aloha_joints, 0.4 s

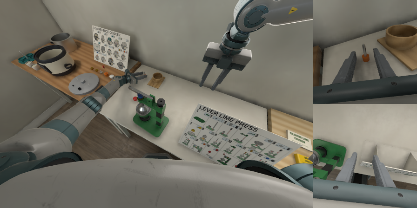R joints 129 44 -120 129 -69 73 96, 456 -215 351, 0 0 -100, -37 -93 0, 42. L joints 46 20 -49 40 -50 31 -94, 870 149 26, 67 -67 -32, -70 -71 0, 46. Torso joints 772. Base. Camera 126 2 703, 53 2 -85, 4 -100 0
[0.801, 0.349, -0.847, 0.705, -0.873, 0.542, -1.635, 0.36, 2.253, 0.776, -2.099, 2.258, -1.211, 1.272, 1.674, 0.33, 0.772, 0.000, 0.000, 0.000]

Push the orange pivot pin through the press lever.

[0.813, 0.303, -0.820, 0.622, -0.863, 0.561, -1.688, 0.36, 2.253, 0.777, -2.098, 2.259, -1.211, 1.272, 1.674, 0.33, 0.772, 0.000, 0.000, 0.000]
